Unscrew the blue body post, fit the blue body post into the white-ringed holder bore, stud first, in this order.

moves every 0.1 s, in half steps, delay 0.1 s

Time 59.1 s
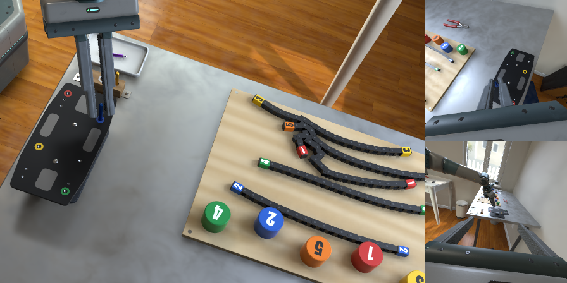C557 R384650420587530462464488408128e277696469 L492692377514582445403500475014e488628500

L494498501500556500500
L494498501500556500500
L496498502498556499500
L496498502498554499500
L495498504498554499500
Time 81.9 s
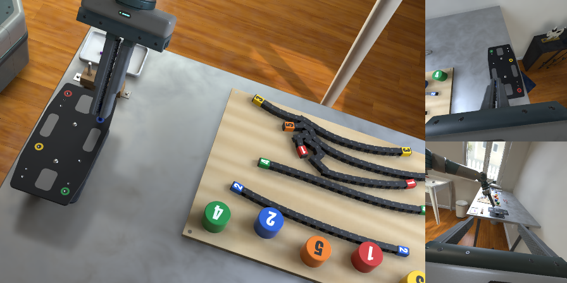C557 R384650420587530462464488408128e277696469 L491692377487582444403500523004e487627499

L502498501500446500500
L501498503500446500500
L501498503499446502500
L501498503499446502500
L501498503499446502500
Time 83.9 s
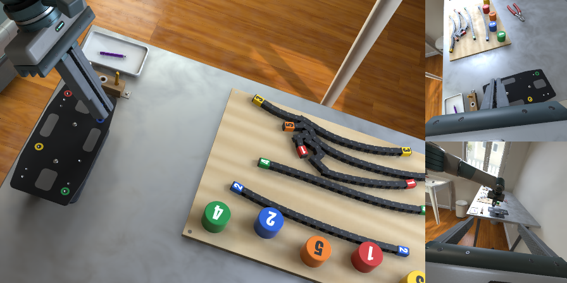C557 R384650420587530462464488408128e277696469 L493692378553582481465501406004e458623476

L498490503498496499500
hold
hold
hold
L499492502498508499510
L499492502498520499500
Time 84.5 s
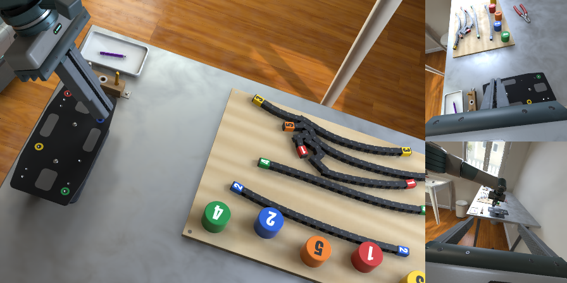C557 R384650420587530462464488408128e277696469 L493692378554582482467501406004e457623475

L498496503500534500500
L498504503500544500500
L499504502500550500500
L497502501500554500500
L496500502500554500500
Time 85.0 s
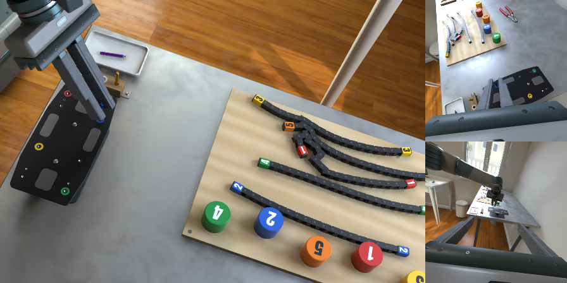C557 R384650420587530462464488408128e277696469 L493691377547582467442501418014e471623484

L496498502499554502500e558498543
L496498502501554503500
L497498501501556503500
L497500501500556500500
L497500501500556500500
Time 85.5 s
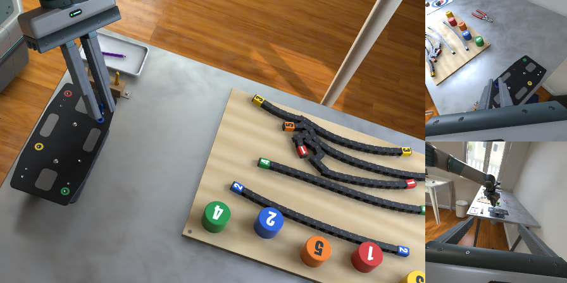C557 R384650420587530462464488408128e277696469 L492692377533582454419500442014e482622493

L496498502499554502500
L494496501499554502500
L496496502499554502500
L496498502500554500500
L497498501500554500500
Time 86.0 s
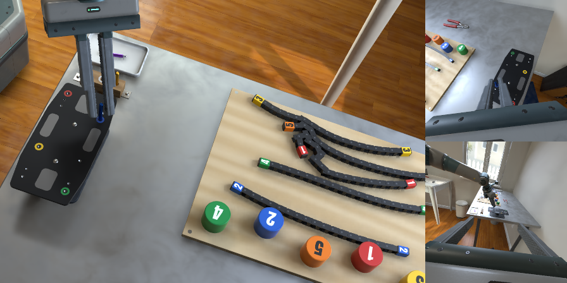C557 R384650420587530462464488408128e277696469 L492692377512582444402500479014e488623499

L494498501500556500500
L494498501499556502500
L496498502497556501500
L496498502498554499500
L495498504498554499500
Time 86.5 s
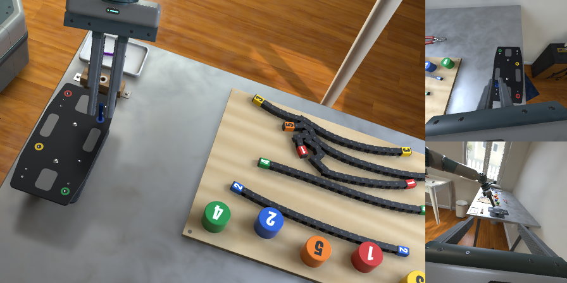C557 R384650420587530462464488408128e277696469 L491692377491582444401500516014e488627500

L494496501500548500500
L494496501500538500485
L496498502500516500500
L495498504500494500500
L498498503498472499500
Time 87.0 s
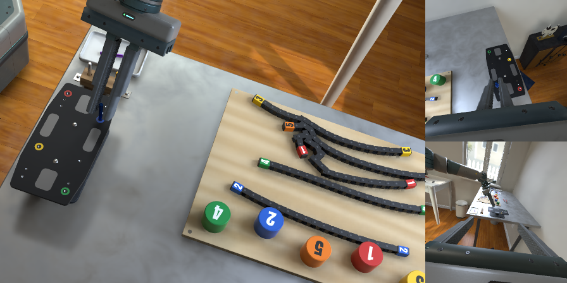C557 R384650420587530462464488408128e277696469 L491692377478582447407499537014e483628495

L500496504498458499500
L501496503498450499500
L501496503500448500500
L502496501499448502500
L502496501499446502500
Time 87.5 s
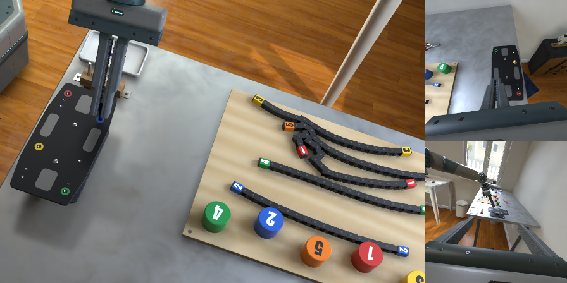C557 R384650420587530462464488408128e277696469 L491692377497582443400501505004e489625500

L501496503499446502500
L501494503499446502500
L501494503499446502500
L501494503499446502500
L501494503500446500500
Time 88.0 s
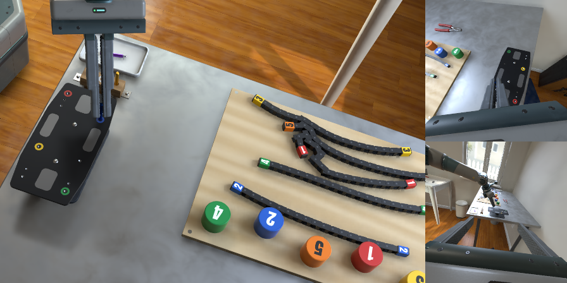C557 R384650420587530462464488408128e277696469 L492692377516582445404500472004e487622498

L501494503498446499500e463492461
L501494503498446499500
L501494503497446501500
L501492503497446501500
L501492503497446501500
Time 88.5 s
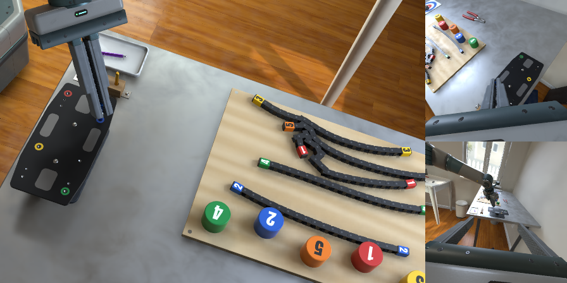C557 R384650420587530462464488408128e277696469 L492692377535582455421500439004e480621490

L500492504498446499500
L500492504498446499500
L500490504498446499500
L500490504498446499500
L500490504498452499500
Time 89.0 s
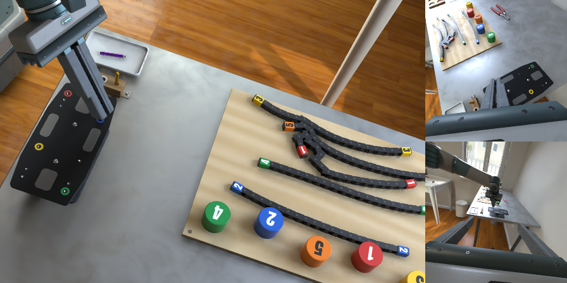C557 R384650420587530462464488408128e277696469 L493692378550583473451501413004e466622480

L500488504498462499500
L498488503497476498500
hold
hold
hold
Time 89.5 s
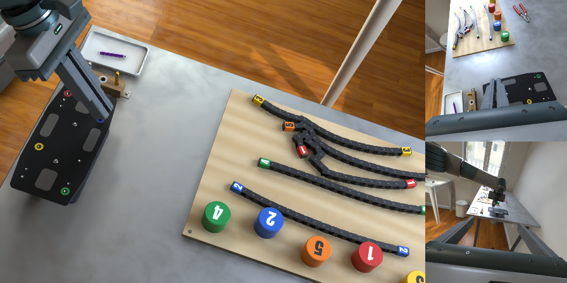C557 R384650420587530462464488408128e277696469 L493692378554582482468500405004e457622475

hold
L499488502498510499510
L499490502498520499500
L498498503500534500500
L499504502500544500500
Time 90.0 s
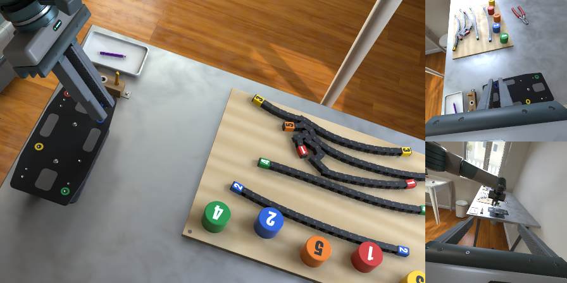C557 R383650420587530462464488408128e277696469 L492691378553582478462500407014e462622478

L499504502500550500500
L497500501500554500500
L496500502500556500500
L496498502502556501500
L497498501502554501500
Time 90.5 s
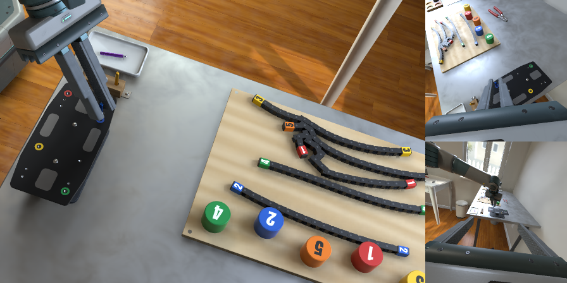C557 R384650420587530462464488408128e277696469 L492692377542582460431501428014e477621488

L496498500499554502500
L496500500499554502500
L496498502499556502500
L496498502500556500500e530502531
L496498502500556500500
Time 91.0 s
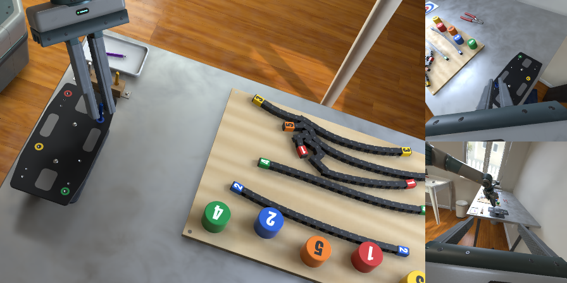C557 R384650420587530462464488408128e277696469 L492692377524582448409500458014e485622496

L497498501500554500500
L497498501499554502500
L496498502499554502500
L494496501499554502500
L496496502500554500500
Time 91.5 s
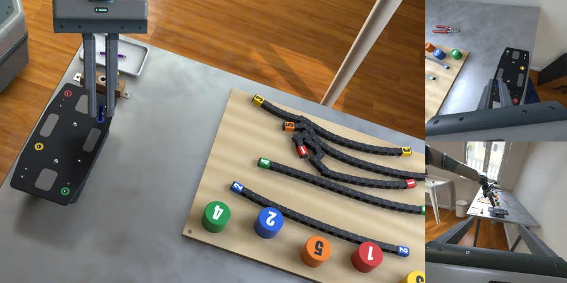C557 R384650420587530462464488408128e277696469 L491692377503582443400500494014e489623500

L496498502498556499500
L494498501498556499500
L493498503498554499500
L493498503500548500500
L495498504500538500485
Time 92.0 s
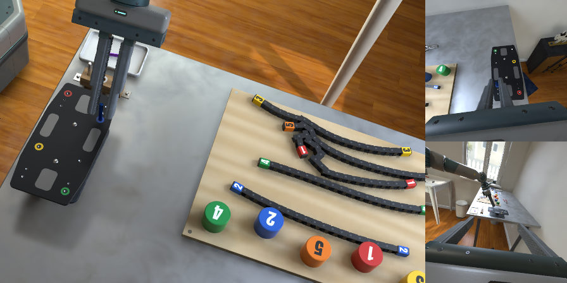C557 R384650420587530462464488408128e277696469 L491692377485582445404500527014e486627497

L496496502500516500500
L496496502500494500500
L499496502498472499500
L501496503498458499500
L502496501498450499500
